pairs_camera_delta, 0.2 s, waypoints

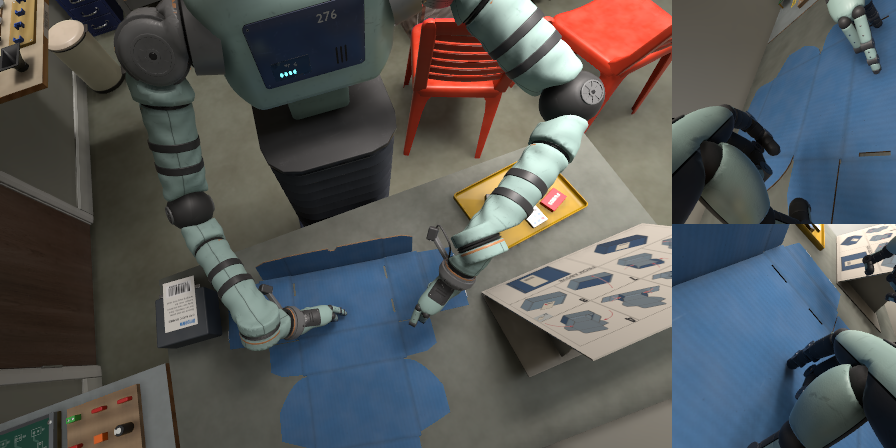R -28 220 773, 12 37 92, 98 -21 -4, 61, tips 13 -11 103, 13 88 104, 5 37 63. L 182 176 690, 3 45 89, 60 -72 34, 28, tips 13 -12 90, 13 -68 91, 5 -37 62. Base. Camera 803, -11 -36 -93

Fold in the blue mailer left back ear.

R: position x=+0 y=+5 z=+14 rotation rx=+0.2 ry=-0.4 rz=+0.4 grip=-15 thumb thumb_x=+0 thumb_y=+9 thumb_z=+2 index index_x=+0 index_y=-14 index_z=+3 middle middle_x=+0 middle_y=+0 middle_z=+0 | L: position x=+9 y=+20 z=+6 rotation rx=+1.1 ry=+3.4 rz=+7.4 grip=+1 thumb thumb_x=+0 thumb_y=+0 thumb_z=+0 index index_x=+0 index_y=+1 index_z=+0 middle middle_x=+0 middle_y=+0 middle_z=+0 | base forward=+0 left=+0 turn_left=+0.0
